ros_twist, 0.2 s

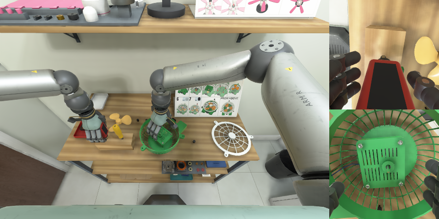R 484 20 127, 1 2 -100, -74 67 1, 106, tips 0 -62 145, 23 61 147, 0 61 147, -23 61 147. L 450 314 138, 0 0 -100, 100 2 0, 61, tips 0 40 145, 23 -39 146, 0 -39 146, -23 -39 146. Base. Head 0 50. Camera 132 2 699, 64 0 -77, 0 -100 0

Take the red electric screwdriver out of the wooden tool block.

right_twist: {linear: {x: 0.000, y: 0.000, z: 0.000}, angular: {x: 0.00, y: 0.00, z: 0.00}}
right_gripper: {position: 0.106}
right_thumb: {thumb_x: 0.000, thumb_y: 0.000, thumb_z: 0.000}
right_index: {index_x: 0.000, index_y: 0.000, index_z: 0.000}
right_middle: {middle_x: 0.000, middle_y: 0.000, middle_z: 0.000}
right_ring: {ring_x: 0.000, ring_y: 0.000, ring_z: 0.000}
left_twist: {linear: {x: 0.000, y: 0.000, z: 0.000}, angular: {x: 0.00, y: 0.00, z: 0.00}}
left_gripper: {position: 0.061}
left_thumb: {thumb_x: 0.000, thumb_y: 0.000, thumb_z: 0.000}
left_index: {index_x: 0.000, index_y: 0.000, index_z: 0.000}
left_middle: {middle_x: 0.000, middle_y: 0.000, middle_z: 0.000}
left_ring: {ring_x: 0.000, ring_y: 0.000, ring_z: 0.000}
cmd_vel: {linear: {x: 0.000, y: 0.000}, angular: {z: 0.00}}
head: {pan: 0.00, tilt: 0.00}
